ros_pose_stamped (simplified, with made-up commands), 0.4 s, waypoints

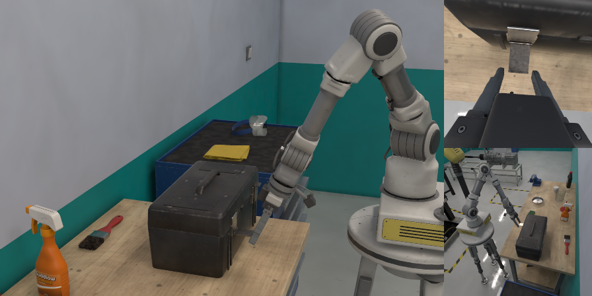R 389 177 98, 40 0 -92, 2 -100 0, 50. Camera 77 1450 742, 29 -91 -30, -95 -30 0
pose: {position: {x: 0.3887, y: 0.1769, z: 0.0984}, orientation: {x: 0.979, y: 0.009, z: 0.203, w: 0.001}}
gripper: {position: 0.0498}

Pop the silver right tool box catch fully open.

pose: {position: {x: 0.3910, y: 0.1466, z: 0.1430}, orientation: {x: 0.979, y: 0.009, z: 0.203, w: 0.000}}
